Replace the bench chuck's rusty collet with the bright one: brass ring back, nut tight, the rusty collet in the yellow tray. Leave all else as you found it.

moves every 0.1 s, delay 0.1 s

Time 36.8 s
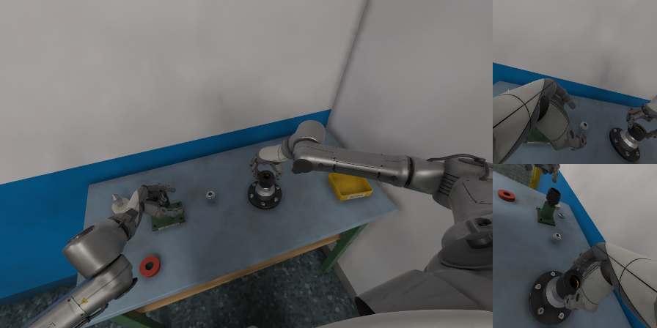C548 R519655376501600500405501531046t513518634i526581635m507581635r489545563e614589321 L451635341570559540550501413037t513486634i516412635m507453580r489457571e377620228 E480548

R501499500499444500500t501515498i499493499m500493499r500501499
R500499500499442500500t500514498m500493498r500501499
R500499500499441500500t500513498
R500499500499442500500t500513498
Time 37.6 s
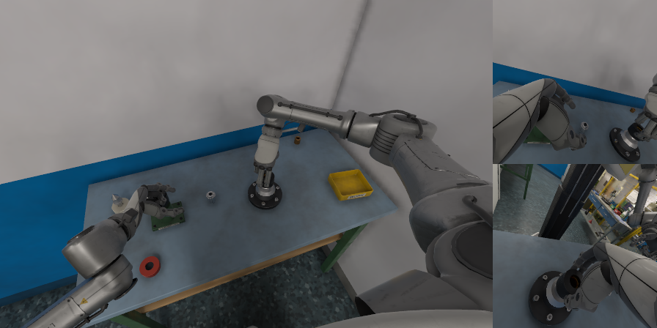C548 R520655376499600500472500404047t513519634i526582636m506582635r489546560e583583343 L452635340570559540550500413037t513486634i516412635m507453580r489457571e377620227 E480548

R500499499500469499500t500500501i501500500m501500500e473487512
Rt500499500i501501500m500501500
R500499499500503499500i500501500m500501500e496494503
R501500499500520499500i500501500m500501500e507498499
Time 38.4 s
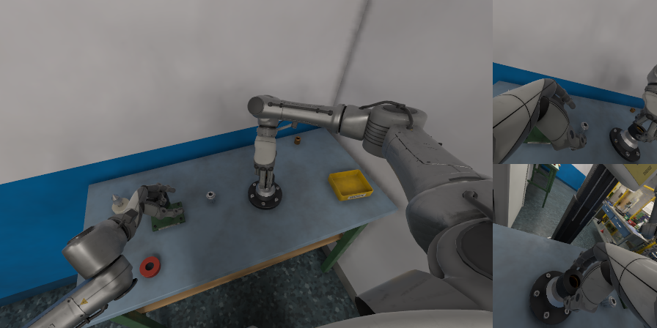C548 R519655376501600501472501404053t513516634i527586636m507586635r489546560e583579344 L452635340570559540550500413037t513486634i516412635m507453580r489457571e377620227 E480548

R501499499500557501500i499500500r500499506
R501498499501557501500r500499507
R501499499501558501500r500499506
R500499498501557502500r500499505
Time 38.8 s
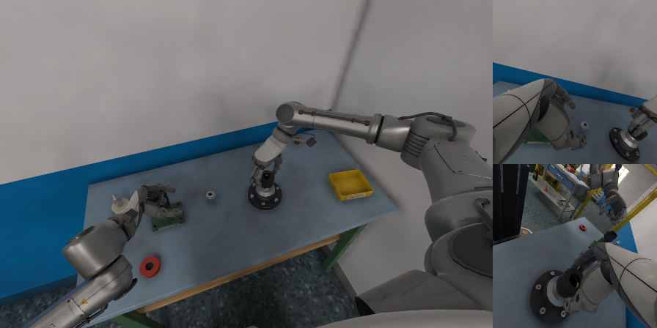C548 R520655376503600500411502455058t513514634i526588636m507588635r489545565e601580335 L452635340570559540550500413037t513486634i516412635m507453580r489457571e377620227 E480548

R499499497501554502500r500499504e530523466
R497498496502552502500e517556455
R498499497502555502500e503571451
R500499499502557501500
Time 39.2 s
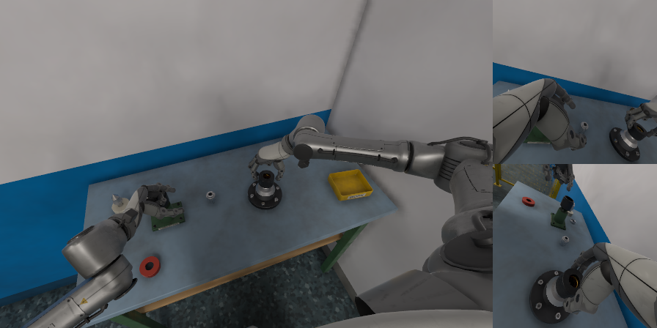C548 R519655376502600498405502531058t513514634i526588636m507588635r489544571e614589321 L451635340570559540550500413037t513486634i516412635m507453580r489457571e377620228 E480548

R500499500502558500500
R499499499502557499500t500503500i500497500m500497500
R499499499502552499500t501505500i500495500m500495500
R499499499502544499500i500495500m500495500
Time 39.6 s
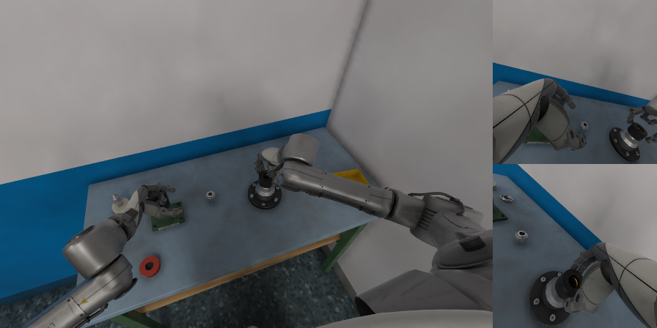C548 R519655376500600498458502591057t513514634i526587636m507587635r489544571e605614307 L451635341570559540550500413037t513486634i516412635m507453580r489457571e377620228 E480548

R500499499502533499500t500500499i500495500m500495500
R500499499501522498500t500506499i500498499m500498499
R500499499500511498500t501517498i499494499m500495498r500500497
Rt502528495i499489498m500490497
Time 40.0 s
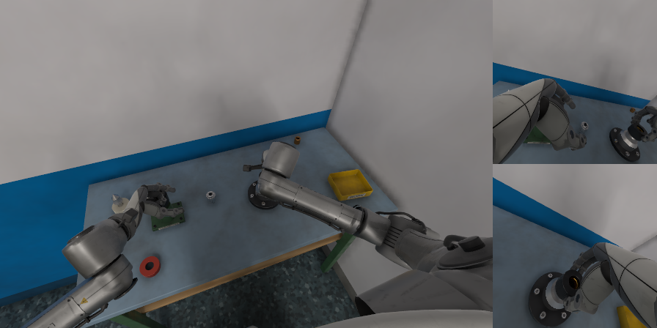C548 R519655376500600500508500600049t513517634i526582635m507582635r489544571e590626304 L452635340570559540550500413037t513486634i516412635m507453580r489457571e377620228 E480548

R500499499t502530493i499487498m500488497r500500497
Rt502530493i499485497m500486496r500500497
R500499500501497500500t502526494i498486497m499488497r500500497
R500499500501490500500t502524495i498488498m499489497r500500497
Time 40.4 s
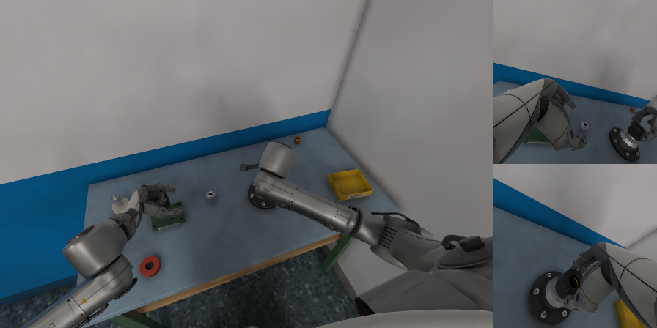C548 R519655376500600500509500600046t513519634i526581635m507581635r489544567e589626304 L451635341570559540550501413037t513486634i516412635m507453580r489457571e377620228 E480548

R500499499500479500500t501522496i499490499m500491498r500501497
R500499500500466500500t501520496m500492498r500501497
R500499500500456500500t501519497i499491499r500501497
R500499499500449501500t501517497m500493498r500501498
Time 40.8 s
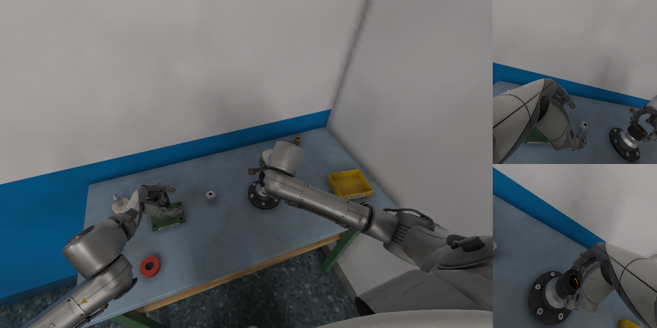C548 R519655376501600500480500598046t513518634i526581636m506581635r489545563e598621305 L451635341570559540550500413037t513486634i516412635m507453580r489457571e377620228 E480548

R500499499499444501500t501516498i499492499m500494499r500501498
R500499499499442501500t501516498i500493499r500501499
R501500499499443501500t500516498
R502500499499445501500t500516498
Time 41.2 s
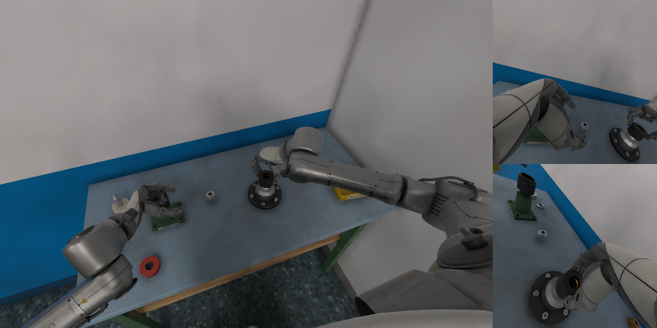C548 R519655376502600500417502556047t513518634i525581636m506580635r489546560e612600315 L451635341570559540550501413037t513486634i516412635m507453580r489457571e377620228 E480548

R502500500499445501500t500515498
R501500500499444501500t500514498
R500499499498442500500t500513498
R500499499498442500500t500513498
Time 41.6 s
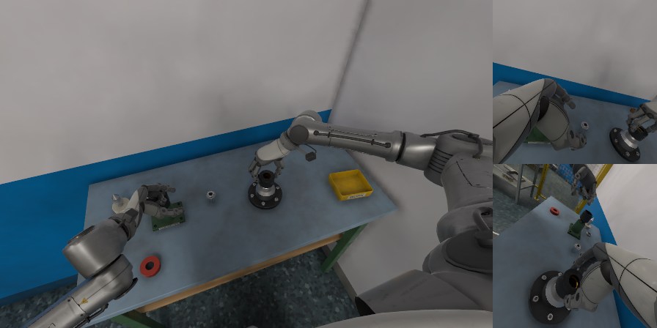C548 R520655377501600501402501480047t513519634i526582636m506582635r489546560e608584330 L452635341570559541550501413037t513486634i516412635m507453580r489457571e377620228 E480548

R500499499499442500500t500513497
R501499499499442499500t500514497i499491498
R501499499500443498500t500514498m500492498
R500499499500448498500t500516497i499489498m501491497
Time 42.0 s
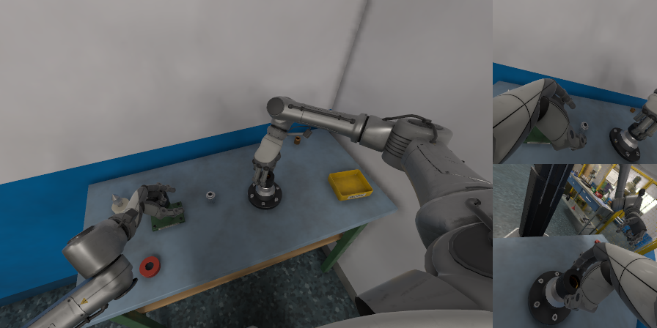C548 R519655376499600501449500414047t513519634i526582636m506582635r489546560e589583340 L452635340570559540550500413037t513486634i516412635m507453580r489457571e377620227 E480548

R500499499500455498500t500511498i499493499m500494498e461493514
R501499499500466499500t500503500i500499500m500499500e472486513
R501499500500479499500t500499500i500501500m499501501
R501499500500498499500i500501500
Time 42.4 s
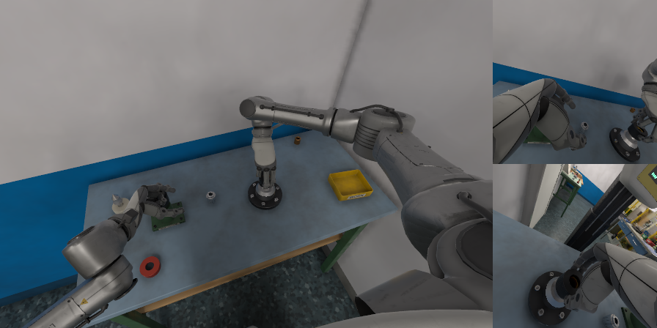C548 R519655376499600500514500401048t513518634i526583635m506582635r489546560e574579347 L452635340570559540550500413037t513486634i516412635m507453580r489457571e378620227 E480548

R501499499500515499500i500501500m500501500
R502499499500531500500t500499500e517500496
R501499499500542500500t499496500i500503500m500503499
R501499499500551500500i500503500m500504500
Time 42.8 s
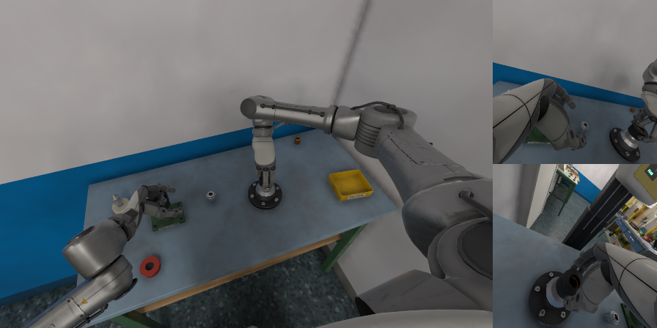C548 R519655376500600500494500400051t513517634i526585635m506584636r489546560e578579346 L452635340570559540550500413037t513486634i516412635m507453580r489457571e377620227 E480548

R501499499500556501500t500498500r500500501
R501499499501557501500r500498505
R501499498501557501500r500499506
R501499498501558501500m501500500r500499506
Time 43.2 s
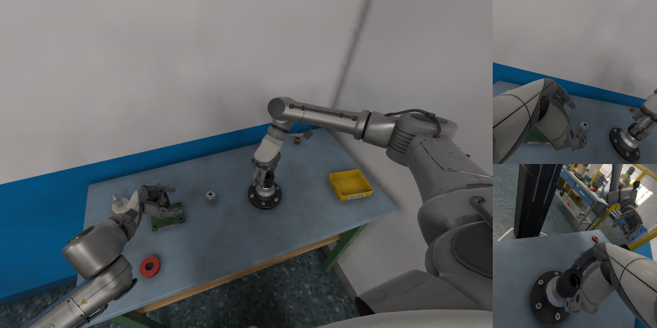C548 R519655376502600500426501432057t513514634i526587635m506588636r489545562e595580338 L452635340570559540550500413037t513486634i516412635m507453580r489457571e377620227 E480548

R501499499501558502500r500499506
R499499498501555502500e532517468
R498499497501552502500e521541461
R498499497502554502500r500500501
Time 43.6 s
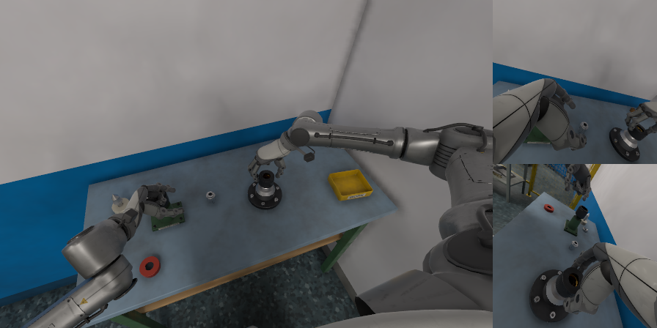C548 R520655376502600499400503508057t513514634i526588635m507588636r489544570e612582327 L451635340570559540550500413037t513486634i516412635m507453580r489457571e377620227 E480548

R499499498502557501500e495561459
R499499498502558501500
R499499499502557500500t500502500i500498500m500498500
R499499499502553499500t501505500i500495500m500494500
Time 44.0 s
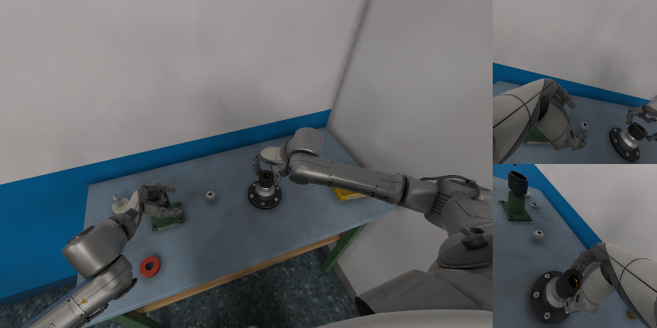C548 R519655376500600498444501583057t513514634i526588635m507588636r489544571e607611308 L451635340570559540550500413037t513486634i516412635m507453580r489457571e377620228 E480548

R499499499502548499500t501508500i500492500m500491500
R499499499502537499500t500499500i500495500m500494500
R499499498501524498500t500499500i500495500m500495500
R499499498500506498500t500507500i499497500m500496499
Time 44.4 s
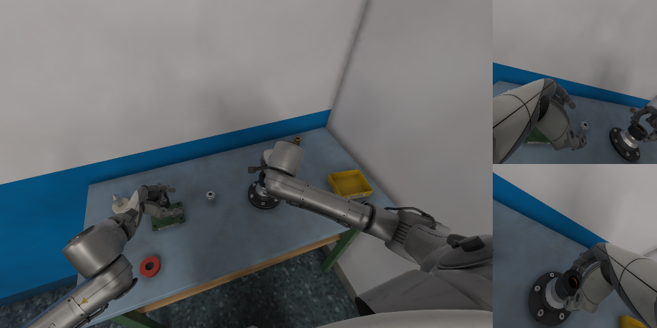C548 R520655376499600500497500600049t513516634i526582636m507581636r489544571e595623305 L451635341570559540550500413037t513486634i516412635m507453580r489457571e377620228 E480548

R500499498500489499500t502520497i499493499m499491497r500500497
R500499498501473500500t503531493i498488497m499486495e528481506
R500499499501462500500t503531493i499486497m500485495r500500497
R500499499500454500500t503532492i499484496m500483494r500500497
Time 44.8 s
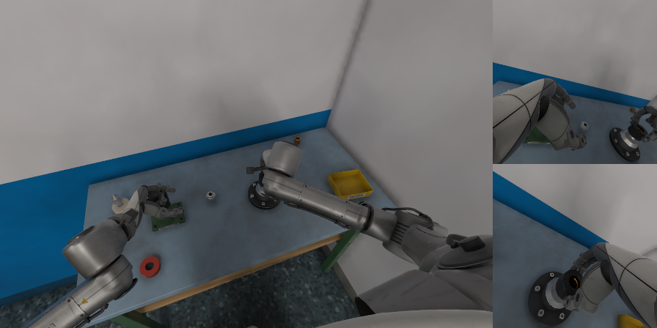C548 R519655376501600500480500598046t513518634i525581635m506580636r489544568e601617307 L452635340570559540550501413037t513486634i516412635m507453580r489457571e377620228 E480548

R500499499499449500500t503531493m500483495r500500497
R500499499499447501500t503531492i498484497r500500497
R500499499499447501500t503532492r500501497
R501499499499447501500t503532492i498485497r500501497
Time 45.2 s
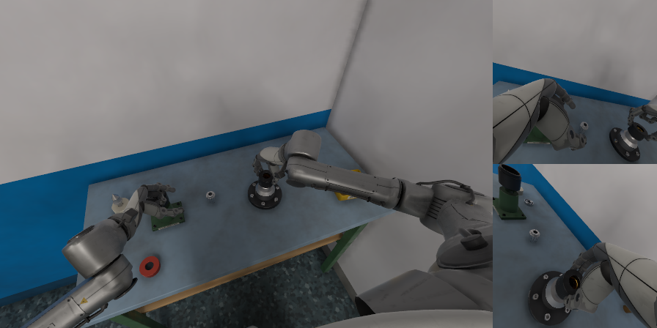C548 R519655376502600500420501559046t513518634i526580635m507580635r489544565e614596317 L451635340570559540550501413037t513486634i516412635m507453580r489457571e377620228 E480548

R502499499499447501500t502531492r500501497
R502499499499448501500t502531492m499484495r500501498
R501499499499448500500t502530493
R501498499499447500500t502529493r500501499
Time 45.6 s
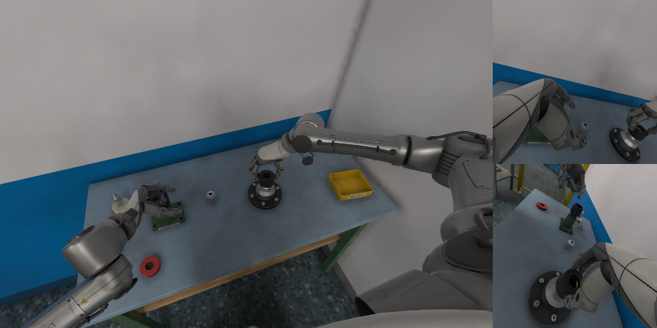C548 R519655376501600501400501498046t513519634i526581635m507581636r489545561e611582328 L452635341570559540550501413037t513486634i516412635m507453580r489457571e377620228 E480548

R501497500499446500500t502528493
R500496500499446500500t502528493m500484495
R500496500499447499500t501528494i498485497
R500495500500451498500t501528494
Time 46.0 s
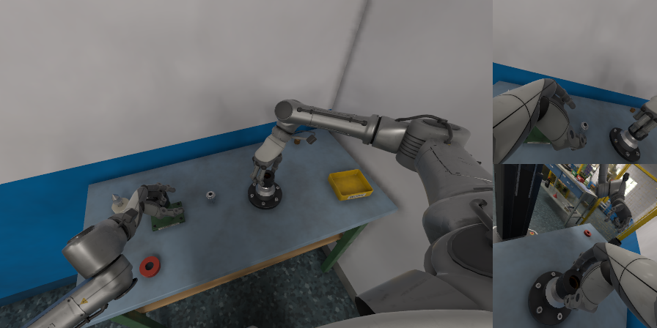C548 R519654376499600501429500429046t513519634i526581635m506581636r489546560e595582338 L452635340570559540550500413037t513486634i516412635m507453580r489457571e377620227 E480548

R500495499500456498500t501527494
R500494500500466499500t501527494i499485497
R500494499500476499500t501528493i499486497m500485495
R500495499500488499500t501528493
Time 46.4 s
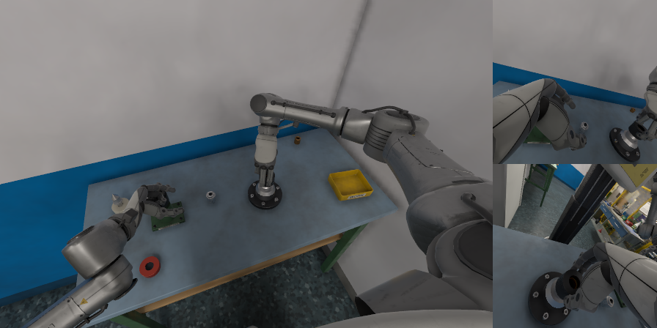C548 R519653376499600500484500401046t513518634i526580635m506580636r489546560e581581344 L452635340570559540550500413037t513486634i516412635m507453580r489457571e377620227 E480548

R500497498500496499500t501527493
Rt501528493
Rt501529493i498486497
R500498499500501500500t501530493
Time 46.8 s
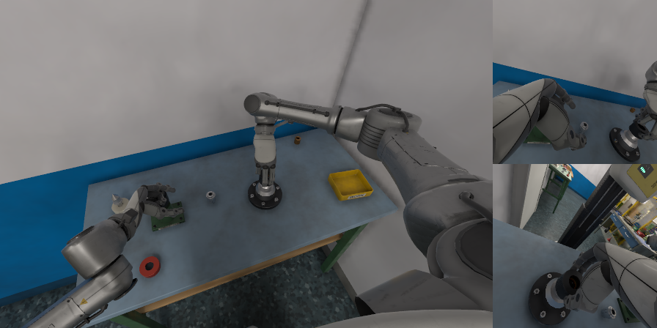C548 R519653376500600500494500400046t513518634i526580635m507580636r489546560e578581345 L452635340570559540550500413037t513486634i516412635m507453580r489457571e377620227 E480548

R500497499500510500500t501529493
R500497499500521500500t501529493
R501497498500533500500t501529493e524499492
R501497498500543500500t501529493
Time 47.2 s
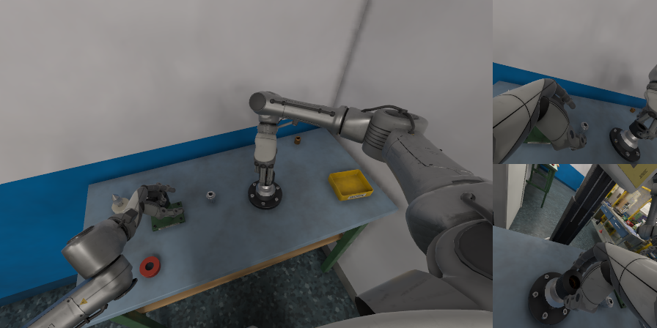C548 R519652376500600500475500403046t513518634i526580635m507580636r489546560e581581344 L452635340570559540550500413037t513486634i516412635m507453580r489457571e377620227 E480548

R501496499501548500500t501529493
R501496499501549501500t501529493
R501496499501550501500t501529493
R500496499500550501500t501529493e540495477
